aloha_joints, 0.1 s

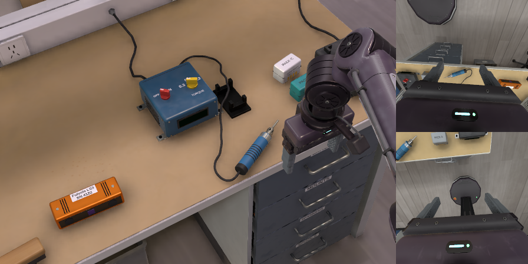R joints 162 4 -124 106 -39 61 -161, 376 27 327, 0 0 -100, 0 -100 0, 110. L joints 26 131 -7 133 -73 40 127, 319 369 272, 8 -2 -100, 3 100 -2, 87. Torso joints 680. Camera -144 802 1095, 58 -27 -77, -48 -88 -6
[0.449, 2.285, -0.118, 2.317, -1.267, 0.701, 2.225, 0.79, 2.820, 0.076, -2.162, 1.852, -0.682, 1.068, -2.812, 1.00, 0.680]

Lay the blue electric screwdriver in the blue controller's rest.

[0.655, 2.231, -0.281, 2.377, -1.222, 0.618, 2.185, 0.49, 2.820, 0.076, -2.163, 1.852, -0.681, 1.068, -2.812, 1.00, 0.680]
